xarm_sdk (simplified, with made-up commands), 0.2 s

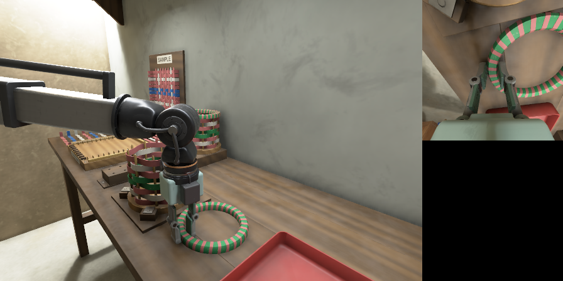R 580 -571 17, 0 0 -100, 98 -17 0, 21. Base. Camera 364 -893 327, 65 71 -28, 74 -67 0
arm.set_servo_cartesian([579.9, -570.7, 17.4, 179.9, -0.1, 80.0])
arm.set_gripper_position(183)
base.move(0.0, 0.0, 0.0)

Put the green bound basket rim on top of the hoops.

arm.set_servo_cartesian([579.9, -570.8, 17.3, 179.9, -0.1, 80.0])
arm.set_gripper_position(0)
base.move(-0.1, 0.0, 0.0)
